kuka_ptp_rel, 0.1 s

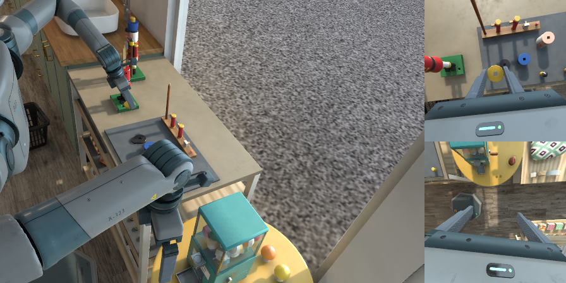R joints 3 116 7 117 118 -87 27, 408 -496 482, 0 0 -100, 0 -100 0, 128. L joints 93 71 -113 134 55 -70 82, 498 376 206, 34 7 -94, 20 -98 0, 48. Torso joints 896. Base. Camera 284 -872 1168, 35 66 -67, 93 -33 16

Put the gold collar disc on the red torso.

R: PTP_REL {A1 -0.05, A2 0.01, A3 0.02, A4 -0.03, A5 0.00, A6 0.01, A7 -0.02}
L: PTP_REL {A1 1.80, A2 2.42, A3 1.26, A4 -1.02, A5 3.08, A6 -0.65, A7 -4.47}
L: GRIP(38.4)
